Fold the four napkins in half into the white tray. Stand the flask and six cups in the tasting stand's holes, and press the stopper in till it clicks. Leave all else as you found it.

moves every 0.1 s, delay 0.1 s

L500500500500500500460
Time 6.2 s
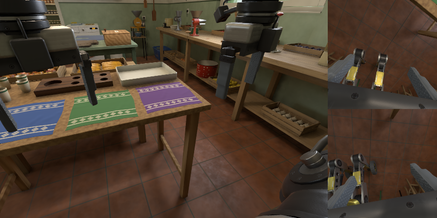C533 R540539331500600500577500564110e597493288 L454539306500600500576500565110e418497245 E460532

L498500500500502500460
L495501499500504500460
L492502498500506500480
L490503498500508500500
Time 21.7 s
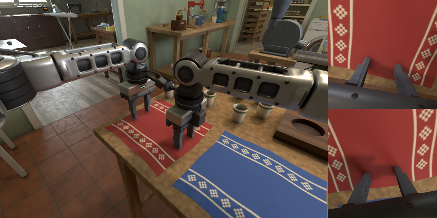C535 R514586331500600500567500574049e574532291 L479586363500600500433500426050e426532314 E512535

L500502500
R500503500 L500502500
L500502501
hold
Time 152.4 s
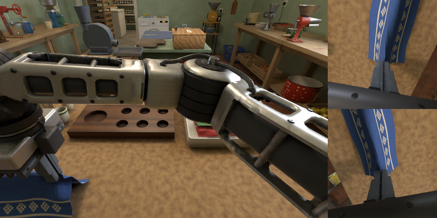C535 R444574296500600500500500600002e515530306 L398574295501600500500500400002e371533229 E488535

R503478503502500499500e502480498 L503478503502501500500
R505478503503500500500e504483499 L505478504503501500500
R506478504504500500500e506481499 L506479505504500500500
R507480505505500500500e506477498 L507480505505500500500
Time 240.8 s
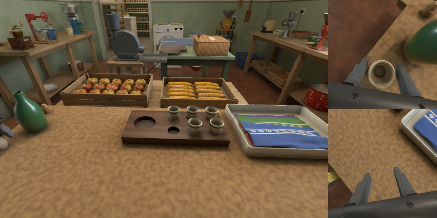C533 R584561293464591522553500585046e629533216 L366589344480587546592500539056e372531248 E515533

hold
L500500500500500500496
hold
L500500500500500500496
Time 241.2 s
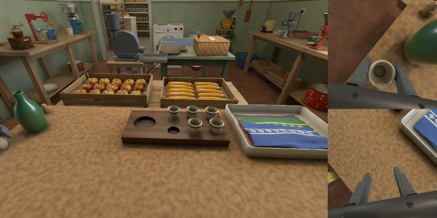C533 R584561293464591522553500585046e629533216 L366590344480587546592500539048e372531248 E515533

hold
L500500500500500500496
hold
hold
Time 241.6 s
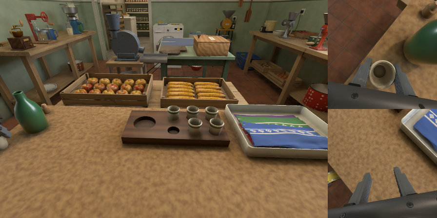C533 R584561293464591522553500585046e629533216 L366590344480587546592500539043e372531248 E515533

hold
L500493500500500500496
L500486500
L501482499
L502480500501501500500
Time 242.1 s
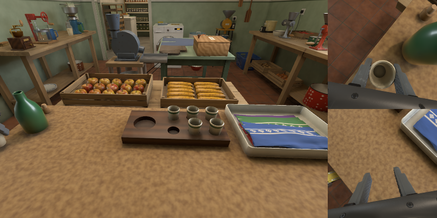C533 R584561293464591522553500585046e629533216 L366586344480587546592500539043e372531247 E515533

L506479500501502500500
L511481499500502500500
L520486498500504500500
L528490497500506500500e500502500
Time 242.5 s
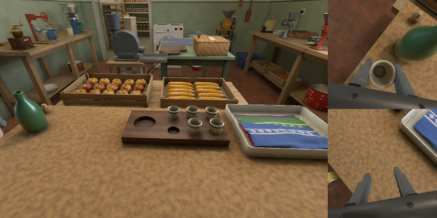C533 R584561293464591522553500585046e629533216 L370577344482586547593500536043e372530246 E515533

L537494496500508500500e500504501
L544498496500510500500
L547500496500511500500
L548499497500510500500
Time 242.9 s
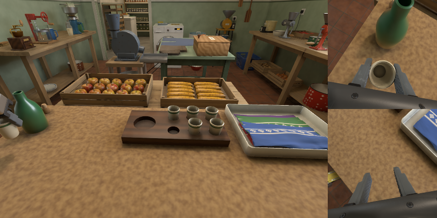C533 R584561293464591522553500585046e629533216 L387575342487586549597501524043e372531246 E515533

L548499499500510499500
L548500501499510499500
L547500504499509500500
L547500506500508500500
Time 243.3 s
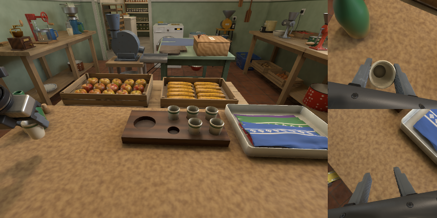C533 R584561293464591522553500585046e629533216 L408575342495587550600500509043e373532252 E515533

L548500507500508500500
L548500507500508500500
L547500507500508500500
L547500507500508499500
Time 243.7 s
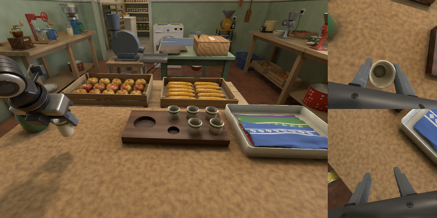C533 R584561293464591522553500585046e629533216 L429575345501587550600501497043e375535266 E515533

L548501507500509499500e517506538
L547501507500508500500e520504537
L547499508501508500500
L547500507500508500500
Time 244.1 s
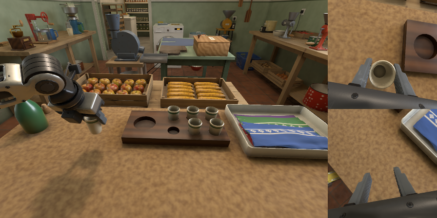C533 R584562293464591522553500585046e629534216 L450575348507587549599500485043e383538283 E515533

L547500507500508500500
L548500506500508500500
L548500506500508500500
L547500507501508500500e533502527
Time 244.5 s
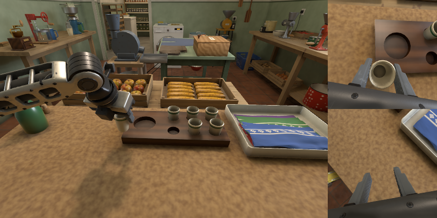C533 R584562293464591522553500585046e629534216 L471575351513587548596501473043e395541298 E515533

L546499507501509499500e532499523
L545499506500508499500
L542500505500507500500
L539501505500507500500
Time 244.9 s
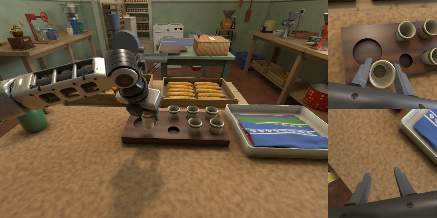C533 R584561293464591522553500585046e629533216 L491575354519587546592500461043e410541309 E515533

L534501505500506500500
L529502504500505499500
L524503503500504499500
L519504502500503500500
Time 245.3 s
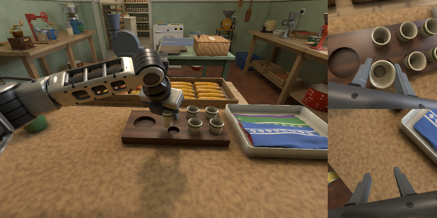C533 R584561293464591522553500585046e629533216 L505576356523587544589500453043e422542315 E515533

L512507501500502500500
L505510501
L501507501
L500502500
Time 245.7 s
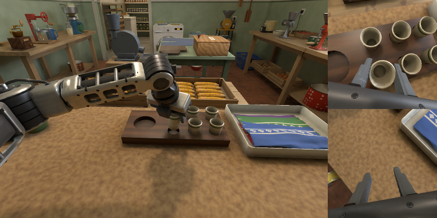C533 R584561293464591522553500585046e629533216 L510579357524587544587500451043e427543316 E515533

hold
hold
L500500500
L500502500
L500504500
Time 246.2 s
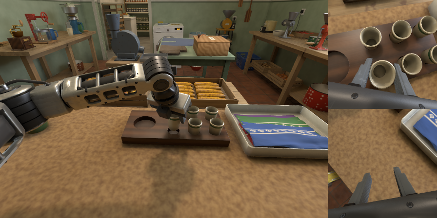C533 R584561293464591522553500585046e629533216 L510579357524587544587500451043e427544316 E515533

L500505500500501500500
L499505500
L499506500
L500506500e500499500
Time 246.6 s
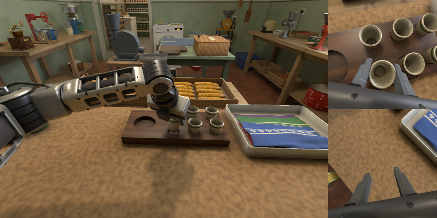C533 R584561293464591522553500585046e629533216 L509582357525587543587500451043e427545316 E515533

L500505500
L500504500
L500506500
L500506500
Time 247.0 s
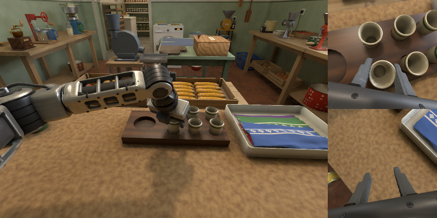C533 R584562293464591522553500585046e629533216 L509584357525587543587500451043e426545315 E515533

L500505500
L500505500
L500505500
hold
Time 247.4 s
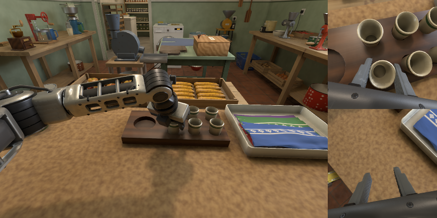C533 R584562293464591522553500585046e629533216 L509587357525587544587500451043e426546315 E515533

hold
L500500500
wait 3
L500500500500500500513
hold
hold
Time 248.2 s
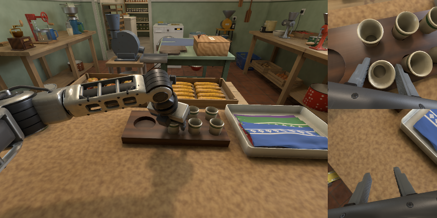C533 R584562293464591522553500585046e629533216 L509587357525587543587500451056e426547315 E515533

hold
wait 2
L499496497
L497490494
L495484491
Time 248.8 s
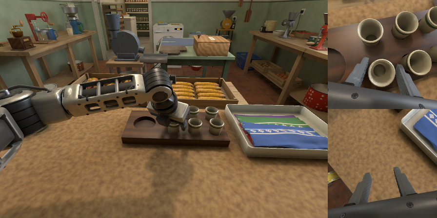C533 R584562293464591522553500585046e629533216 L509585356525587543587500451055e426546315 E515533

L494481490
L491479490501499500500
L486479491500498500500
L478481495500496500500
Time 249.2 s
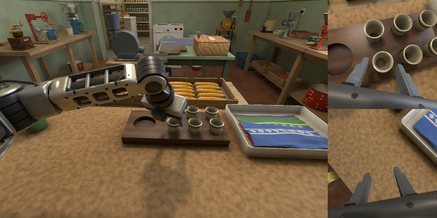C533 R584562293464591522553500585046e629533216 L506577351524586544587500451055e423543315 E515533

L469484499500495501500
L461487501500493501500
L456489503500492500500
L455489504500491500500e467492482
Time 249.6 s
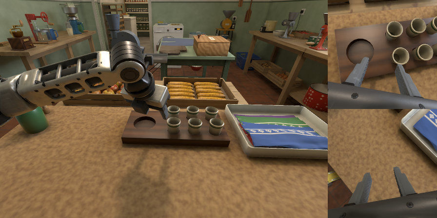C533 R584562293464591522553500585046e629533216 L491570351520586546591501460055e413540311 E515533

L455490504499491500500
L455489504499491500500
L454489504500491500500
L454489504500491500500
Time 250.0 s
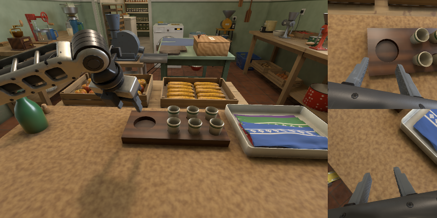C533 R584562293464591522553500585046e629533216 L471565353514587548596500472055e400537302 E515533

L455489504500491501500
L455489504500491501500
L454489504500491500500
L454489504500491500500
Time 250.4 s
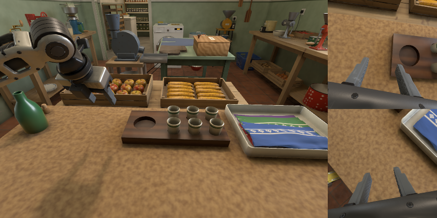C533 R584562293464591522553500585046e629533216 L451560354507587550599500486055e390536293 E515533

L455489504500491500500
L455489504500491500500
L454490503500491501500
L454492504500491501500
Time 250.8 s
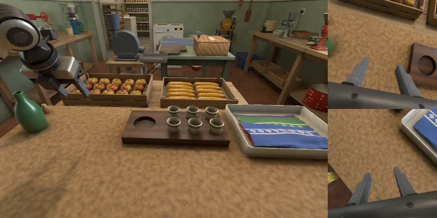C533 R584562293464591522553500585046e629533216 L431556356500587550600500499055e383535283 E515533

L454494504500492500500
L454497505500492500500
L454499505500492500500
L456500505500493500500
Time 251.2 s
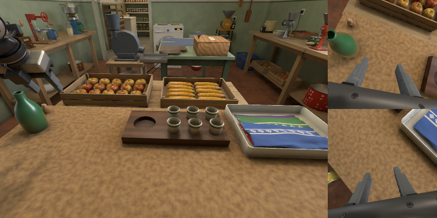C533 R584562293464591522553500585046e629534216 L411553358494587550599500511055e379534275 E515533

L459500504500494500500
L463500504500494501500
L467500504500494501500
L472499504501495500500
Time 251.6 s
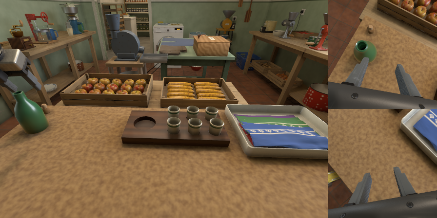C533 R584562293464591522553500585046e629533216 L393554360489587549598500521055e377534270 E515533

L476499503501496500500
L480500502500497500500
L484500502500497500500
L491500501
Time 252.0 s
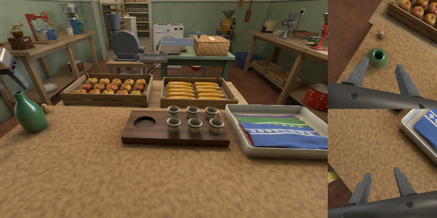C533 R584562293464591522553500585046e629533216 L383553361487587548596500526055e376534269 E515533

L497500500
hold
hold
L499506503500500500489
L498513506
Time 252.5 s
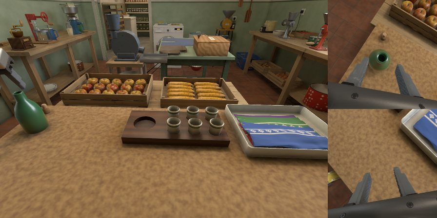C533 R584562293464591522553500585046e629533216 L381553361486586548596500527055e376534269 E515533

L498518509
L498519509
L498518509
L498515507
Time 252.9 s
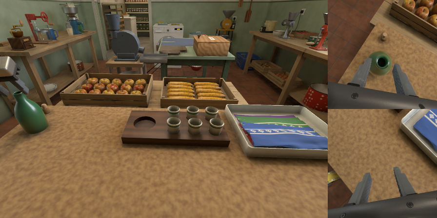C533 R584562293464591522553500585046e629533216 L380560364486586548596500527044e377534270 E515533

L499509504
hold
L500500500499500501500
hold
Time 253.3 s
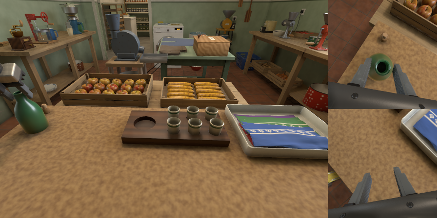C533 R584562293464591522553500585046e629533216 L380564366486586548596500527044e377535270 E515533

L500499500500500500500
L499499500500500500460
L500500500500500500460
L500500500500500500460
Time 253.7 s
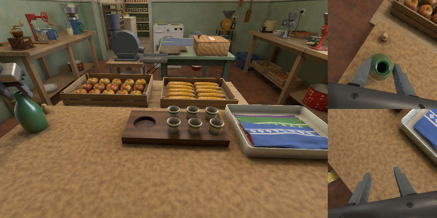C533 R584562293464591522553500585046e629534216 L380564366486587548596501527040e377535271 E515533

hold
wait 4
L501496500
L501491500
L500485500501500499500
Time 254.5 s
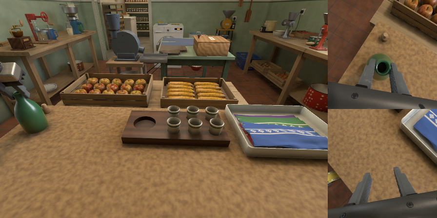C533 R584562293464591522553500585046e629533216 L380563366486587547596501527029e377535271 E515533

L500483500
L502482500501501500500
L505483500
L509483500500501500500
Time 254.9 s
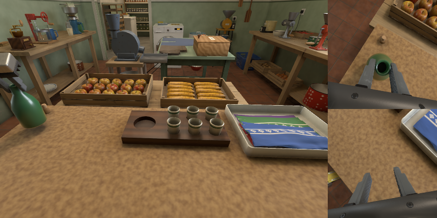C533 R584562293464591522553500585046e629533216 L380557366487587548596500527029e378535273 E515533

L513486500500502500500
L519490500501503500500e503497503
L525494499501504500500e502497503
L530497499500504499500e503499505
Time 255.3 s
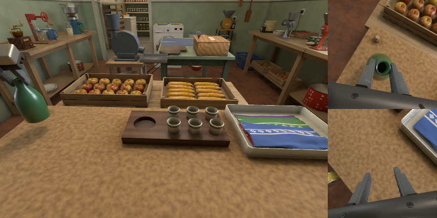C533 R584562293464591522553500585046e629534216 L387552366488586549597500523029e379535275 E515533

L533499500500505499500e504500507
L534499500500505500500e505499507
L534499499500505500500
L533498499500505500500
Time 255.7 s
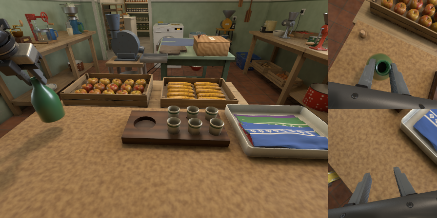C533 R584562293464591522553500585046e629533216 L401551366492586550599500516029e380534278 E515533

L533499499500505500500
L533499499500505500500
L534499500500505500500
L534499500500505500500
